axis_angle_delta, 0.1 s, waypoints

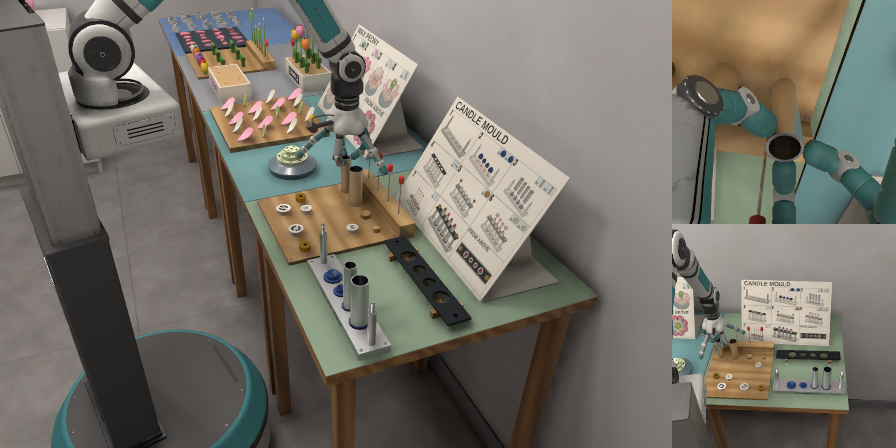R 564 -119 89, 0 0 -100, 82 57 0, 28, tips 0 -21 133, 112 -37 129, 13 18 133, -13 18 133, -113 -37 129. Camera -177 -1219 799, 45 69 -56, 84 -54 0

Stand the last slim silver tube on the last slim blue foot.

position: 0.0 -0.1 -0.7; rotation: -0.67 -0.17 -0.73 0.2; gripper: 1.8; thumb: 0.0 0.4 0.0; index: 0.0 0.0 0.1; middle: -0.3 -0.4 0.0; ring: 0.4 -0.5 0.0; little: 0.0 0.0 0.0
